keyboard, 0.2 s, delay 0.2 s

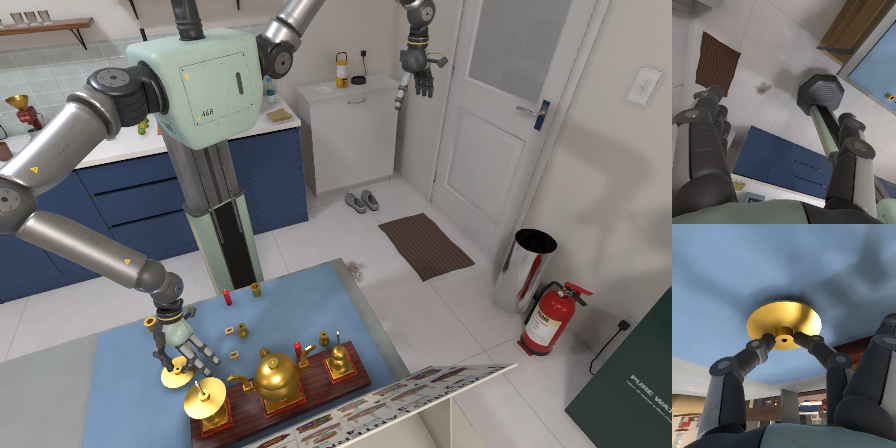R -451 861 481, -5 93 -37, 99 0 -14, 19, tips 0 -19 145, 23 103 129, 0 18 147, -23 102 130. L 227 389 1106, 0 100 0, -68 0 -74, 126, tips 0 76 145, 23 -74 147, 0 -74 147, -23 -74 147. Base. Camera 906, -2 63 78, 100 3 0

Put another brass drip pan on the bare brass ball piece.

R> x19 thumb 0 -2 1 index 0 -5 4 middle 0 3 2 ring 0 -5 4
